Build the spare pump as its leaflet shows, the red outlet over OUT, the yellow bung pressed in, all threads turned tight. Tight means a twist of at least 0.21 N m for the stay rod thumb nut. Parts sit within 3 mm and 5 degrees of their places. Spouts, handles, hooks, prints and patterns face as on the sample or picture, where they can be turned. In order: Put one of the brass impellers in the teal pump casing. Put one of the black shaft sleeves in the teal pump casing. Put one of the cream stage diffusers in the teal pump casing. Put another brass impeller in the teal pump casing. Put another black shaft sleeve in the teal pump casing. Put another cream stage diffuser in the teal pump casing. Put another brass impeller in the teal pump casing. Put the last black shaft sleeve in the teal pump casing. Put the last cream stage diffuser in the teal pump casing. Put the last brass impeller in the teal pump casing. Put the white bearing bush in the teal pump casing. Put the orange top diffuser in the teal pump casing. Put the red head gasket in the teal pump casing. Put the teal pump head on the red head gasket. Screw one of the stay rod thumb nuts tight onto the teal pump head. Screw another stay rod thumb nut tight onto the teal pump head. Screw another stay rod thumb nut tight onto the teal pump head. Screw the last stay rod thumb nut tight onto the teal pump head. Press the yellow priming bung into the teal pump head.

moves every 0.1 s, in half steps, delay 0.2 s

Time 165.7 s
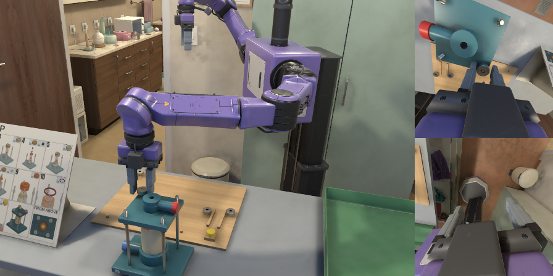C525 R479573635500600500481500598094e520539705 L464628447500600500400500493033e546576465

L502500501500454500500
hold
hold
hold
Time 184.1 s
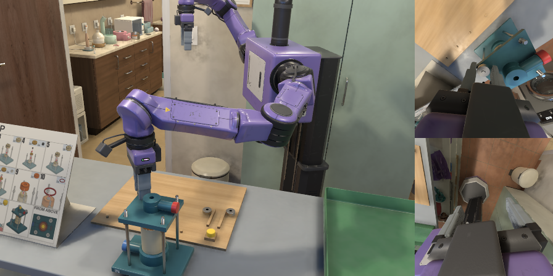C525 R479573635500600500481500598094e520539705 L464628447500600500539500408033e545587465

L538432522500466500500
L563458536500442500500
L581482546500424500500
L591504551500412500500
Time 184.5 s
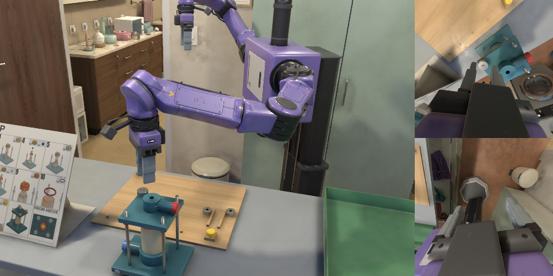C525 R479573635500600500481500598094e520539705 L469616450500600500554500416033e550582463

L594516555503408500500
L591528555503408500500
L586538552503408500500
L583552550501408498500
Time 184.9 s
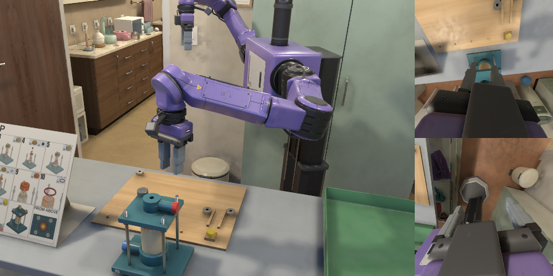C525 R479573635500600500481500598094e519539705 L485618460499600499590501456033e568579460

L579562547503408500500
L578568546503408500500
L576570545503408500500e574488514
L576570545503408500500e572482517
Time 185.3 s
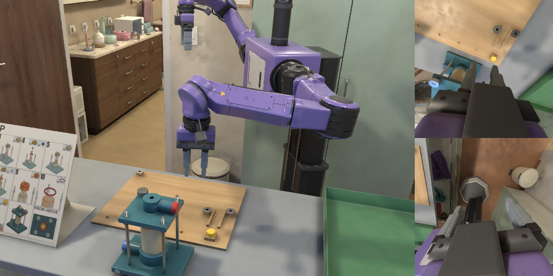C525 R479573635500600500481500598094e520539705 L499628468499600499599501511033e583579461

L575570546501408498500e564480517
L573568545501408498500e563478518
L572566544501408498500
L565572537503410500500
